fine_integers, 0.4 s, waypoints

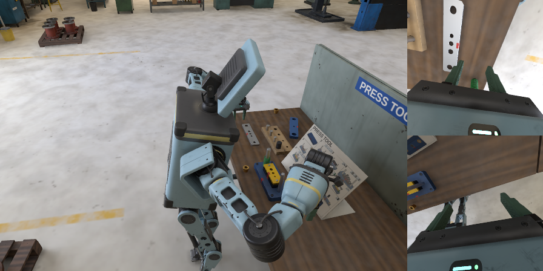R 345 -350 315, 0 1 -100, 0 -100 -1, 110. L 264 492 146, 0 0 -100, -100 -10 0, 52. Base. Camera -54 -941 1087, 5 80 -60, 100 -6 0
34471,-35011,31489,-31355,11,-37,11000,26396,49210,14612,-23221,21097,-14,5155,0,0,0

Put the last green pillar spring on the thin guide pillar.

34487,-35011,31527,-31363,7,-49,11000,22196,62557,12846,-23202,21080,2,5155,4,11,-2
